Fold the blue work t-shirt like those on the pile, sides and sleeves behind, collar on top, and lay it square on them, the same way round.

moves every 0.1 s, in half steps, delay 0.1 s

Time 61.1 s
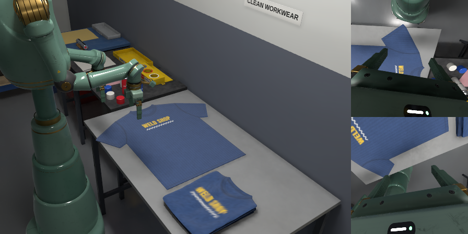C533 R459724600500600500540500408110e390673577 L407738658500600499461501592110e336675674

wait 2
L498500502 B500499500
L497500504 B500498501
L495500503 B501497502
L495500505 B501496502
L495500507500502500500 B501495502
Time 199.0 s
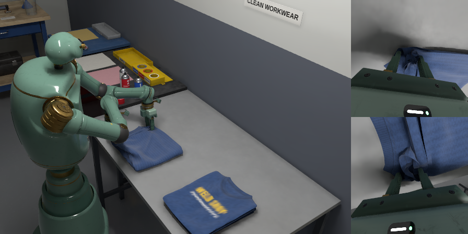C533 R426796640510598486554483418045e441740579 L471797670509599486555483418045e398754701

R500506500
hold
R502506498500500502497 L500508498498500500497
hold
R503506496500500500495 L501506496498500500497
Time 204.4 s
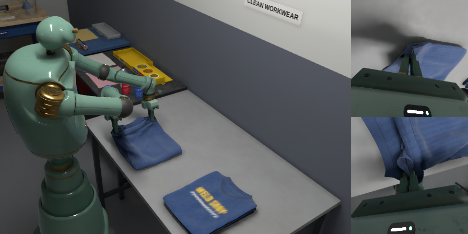C533 R429779636510598486555482418004e447704580 L474780666510598486554482418006e403725706

R500500500
hold
hold
hold
hold
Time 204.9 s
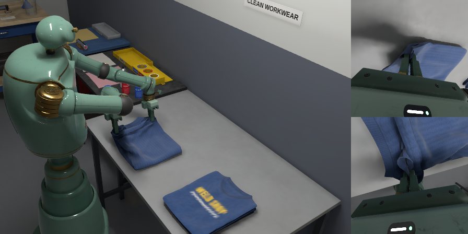C533 R429780636510598486555483418004e447703580 L474780666510598485554482418006e403724706

hold
hold
R504488491502500502500 L506486491502500502500
R508474479504500503500 L513474484503500505500
R513466474506502503500 L516468477506500503500
R515466474504502503500 L517466475506500503500
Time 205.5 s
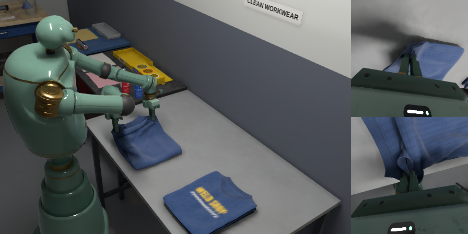C533 R430776633509599488555485418004e450701577 L475777664508599487555485418006e405723705

R517464475503500505500 L515462474506500503500
R517462475503500505500 L517460475505500505500
R518458471506500503500 L517456473505500505500
R518454471506500503500 L518454471506500503500
R518454471505500505500 L518452471506500503500
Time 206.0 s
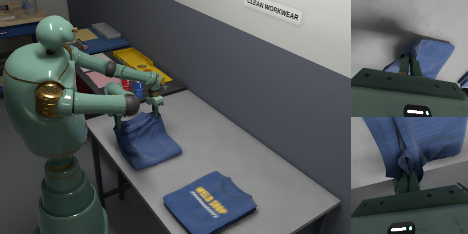C533 R434766627506600493555491417004e456694567 L480767657505600492555491417006e414718700

R517452473503500505500 L518450471506500503500
R518450471504500503500 L518450471506500503500
R518450471504500503500 L517448473506500503500
R517446473505500505500 L515446472503500505500
R515444472e508472455 L515442472503500505500
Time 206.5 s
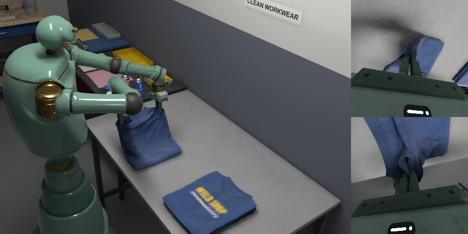C533 R439753619502600497555496417004e461686555 L485754649502600497555496417006e423709694

R516440468504498503500e507468450 L513438472506498503500
R517438464504496503500 L511436474506496503500
R517436462504494503500 L507434473504492503500
R515434464503492505500 L505434474504490503500
R512438466503490505500 L502438480504490503500
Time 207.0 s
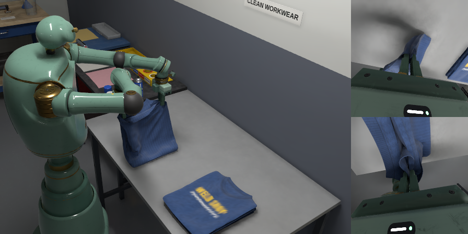C533 R443739611500600501558501418004e462677542 L487739643499600500558501418006e431697687

R510444469502490502500 L497442485504490503500
R505452474500488500500 L489450492502488502500
R500458478500486500500 L482458497502486502500
R498464477500482500500e495486473 L475462504500482500500
R498466475500478502500e495492473 L471464505500478500500
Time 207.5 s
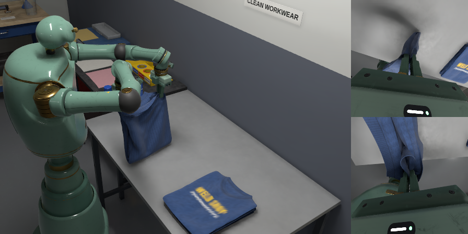C533 R445724603498600503567503426004e461668532 L485724640497600503567504426006e434686685

R501468474500474500500e495494473 L462466505500474500500
R501472470500470500500 L456470506500470502500
R501474470498468500500 L452474506500468502500
R501476470498466500500 L450474505500466502500
R501480470500466500500 L447478503500466500500
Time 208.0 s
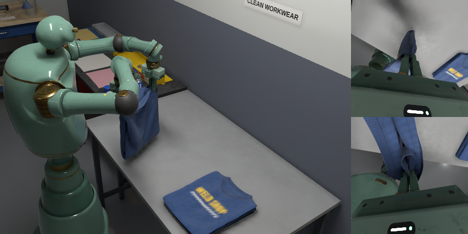C533 R445717596497600503582504443004e459666524 L476717641497600502582504443006e431677694

R501484472500468500500 L445482500500468500500
R500486476498470500500 L448488497500470502500
R500490480498472500500 L450490497500472502500
R497492481500474500500 L450492497500474502500
R493494484500476500500 L448494497500476502500e487486518
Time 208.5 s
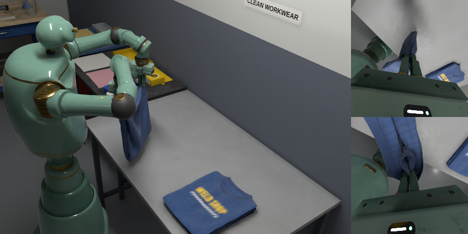C533 R446713589497600501596503471004e458666518 L462713641497600502595503470006e426670702

R490496486500476500500 L448494497500476502500e487490518
R490496490500476500500 L448494497500476502500
R489494492500478500500 L448494497500478500500
R487494494498480500500 L448494497500480500500
R485496495498480500500e504510503 L448496497500480502500
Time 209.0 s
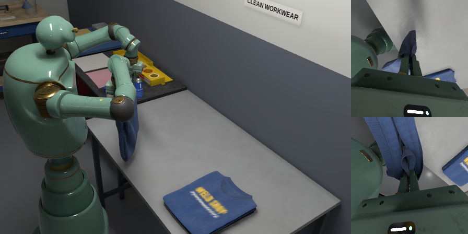C533 R443712586497600501600503491004e457667515 L448712641497600501600503491006e422666706

R486496498500482500500e502508500 L450496497500482502500
R486498498500482500500e501504504 L454498498500484500500
R484498497500484500500 L454496498500484500500
R482498499500484500500 L456498498500484502500
R484496501500486500500 L458496498500486502500
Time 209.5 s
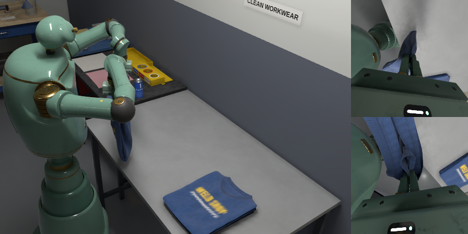C533 R440711585497600500600503507004e457668516 L436712640497600500600503507006e418661710

R486498501500486500500 L460498497500488502500
R486498501500488502500 L462498497500488500500
R486498499500488502500 L464498498500488500500
R488498500500490500500 L468498498500490500500
R492500501 L480498498
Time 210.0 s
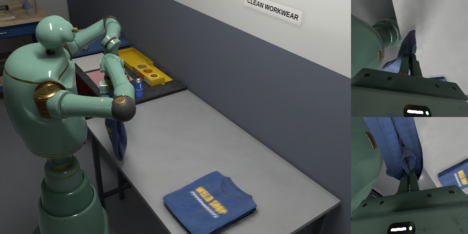C533 R436711586496600499598504517004e458668518 L427711640497600500598503517006e416658711

hold
L500500500500500502500
hold
hold
hold
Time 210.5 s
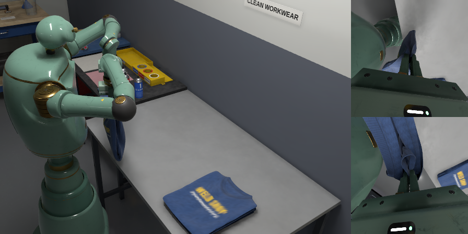C533 R436711586497600499598504520004e458668518 L425711639496600500598504520006e415657712

R498498502
hold
hold
hold
hold
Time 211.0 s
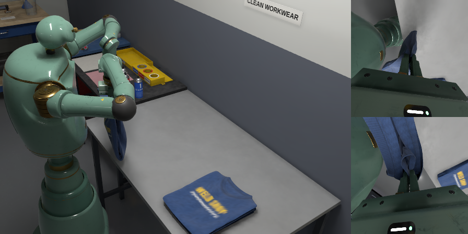C533 R435711586497600499598504520004e458668518 L425711640496600500598504519006e415657712

hold
hold
hold
hold
hold
hold
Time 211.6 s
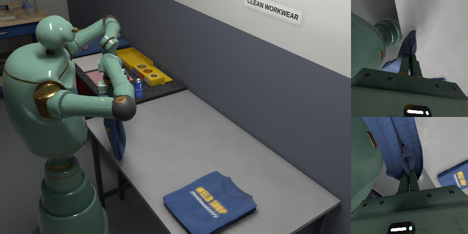C533 R435711586497600499598504520004e458668518 L425711639496600500598504519006e415657712

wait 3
B500499501
B501494502
B503488504
B504482506
B505476508
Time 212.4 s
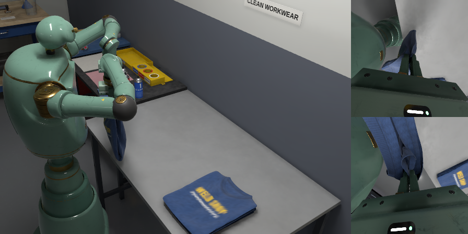C533 R436711585497600499598503520004e460668517 L425711638496600499598504520006e416657710

B506469511
B508464513
B509458515
B510454516
B511448518
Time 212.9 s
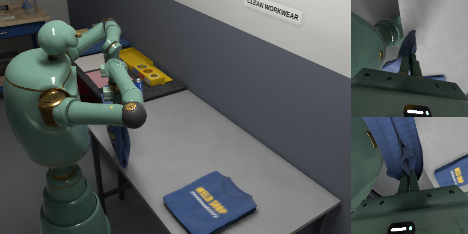C533 R444711572497600499597503524004e470668505 L431711625496600499597504524006e418657696

B513445519
B513441520
B514438521
B515434523
B515433523
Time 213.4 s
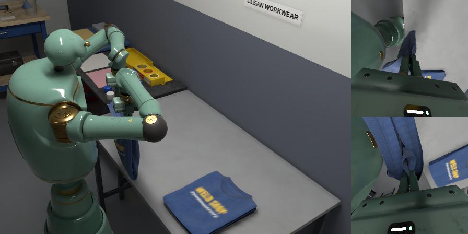C533 R458711551497600499595504531004e489668486 L441711603496600499595504531006e424657673

B515431524
B516430524
B516431524
B516431524
B516431524
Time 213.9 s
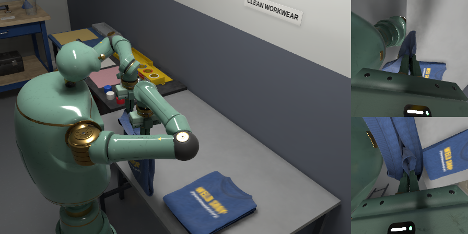C533 R476711528497600499592503538004e514668464 L455711578496600499592504538006e433657645

B515432524
B515434523
B514437522
B514439521
B513443519
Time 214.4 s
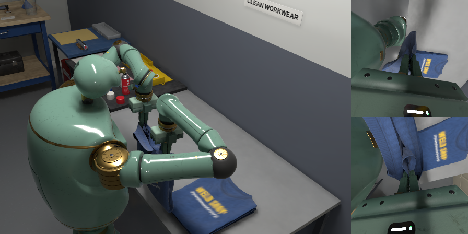C533 R499711504497600498588503547004e540668445 L474711552496600499588504547006e444657619

B512447518
B511451517
B509457515
B508461513
B507466512
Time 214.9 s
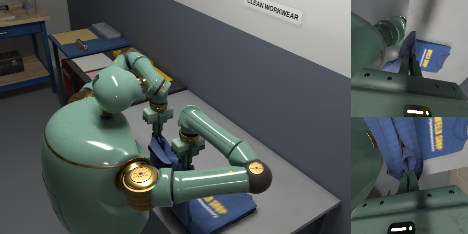C533 R517711488497600498585504552004e561668432 L488711534496600498585504552006e454657599

B506473510
B505479507
B503485505
B502491503
hold
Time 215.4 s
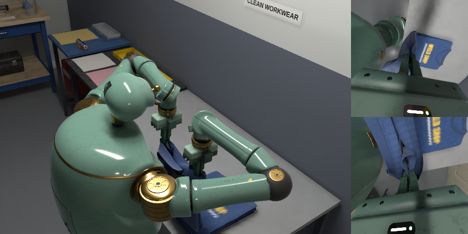C533 R526711480497600498583504555004e572668426 L496711526496600498583504555006e460657589

hold
hold
hold
hold
hold
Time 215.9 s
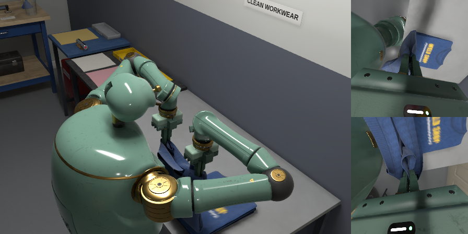C533 R526711480497600498583504555004e573668426 L496711526497600498583504555006e460657589

hold
hold
hold
hold
hold
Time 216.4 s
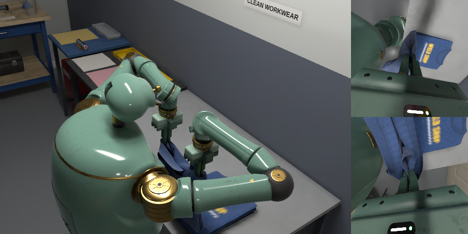C533 R526711480497600498583504555004e573668426 L496711526496600498583504555006e460657589

hold
hold
hold
R497502493 L495502495
R494506489 L494508491
R494510489 L494510489
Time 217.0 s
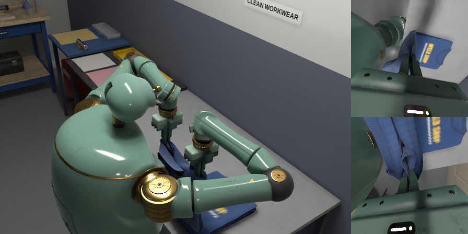C533 R526711480497600498583504555004e573668426 L496711526497600498583504555006e460657589

R496510489 L494510489
R497512491 L497512491
R497512493 L499514494
R499514496 L499514496
R500516498 L498516498
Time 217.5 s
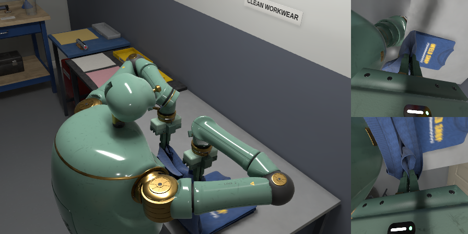C533 R525714477497600498583503555004e573670424 L495715523496600498583504555006e463659588

R500516498 L500516498
R502516500 L502516500
R511518506 L509518508
R518520513 L518520513
R525522519 L527522519
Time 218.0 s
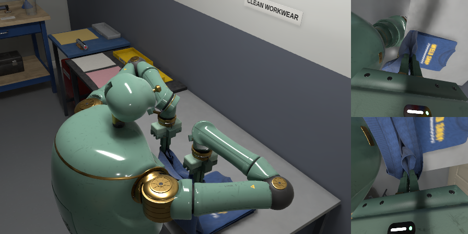C533 R527719478497600498583504555004e574674424 L496720523496600498583504555006e464662589

R531524522 L533524522
R535524523 L535524523500500498500
R535524521e498534500 L533524522
R535526523 L533526522
R534530524 L534528524
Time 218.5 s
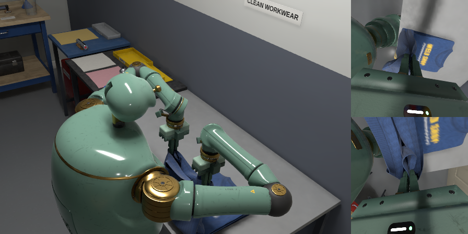C533 R535725483497600497583504555004e574681423 L504726529497600498583504555006e464669590

R536532525 L536532527
R536532527 L538532527
R536532527 L538532527
R536534527 L538534527
R538534527 L536536527e507540495
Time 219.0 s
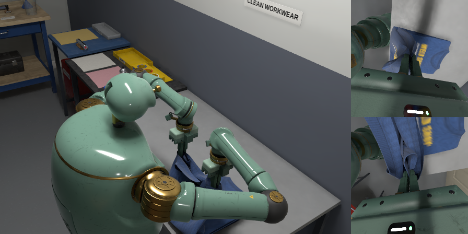C533 R544734490497600497583504555004e573689425 L514734536497600498583504555006e465676590

R536534527 L536534527e507536495
R536536527 L536534527500500500500
R536536527 L536536525
R536536527500500500500e487536516 L536538525
R536538525 L536538525500498500500
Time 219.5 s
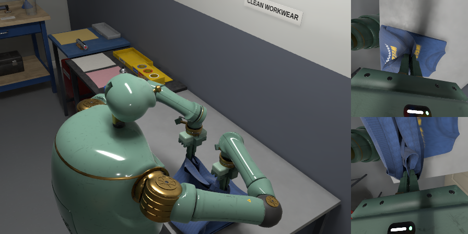C533 R554743497496600497583505555004e571697428 L524744543496600498584505555006e468684588

R532538524 L534538524
R532538524 L532538524500500500500
R532538526500498500500 L532538524
R534540524 L532540524
R532540524 L532542524
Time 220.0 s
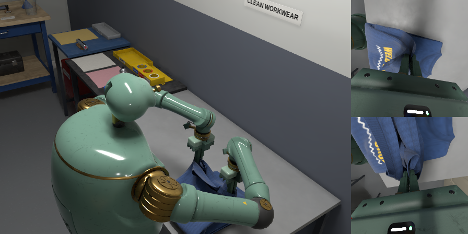C533 R562753503496600497583505555004e567705434 L532753549495600497583506555006e471692584

R530540524 L533542522
R530542524502500498500 L531542522
R528542523 L529542521
R527540521 L529538521
R527538519 L527538519
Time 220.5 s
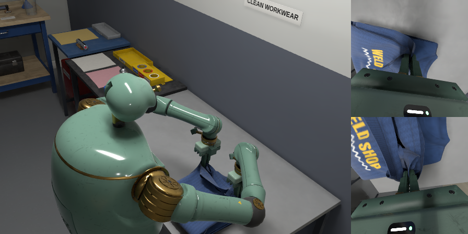C533 R572765509495600496583506555004e563711440 L541766555495600497583506555006e475699579

R527536519 L527536517
R525534519 L525536517
R523532518 L525532517
R523530518 L523530516
R521526516 L520528514
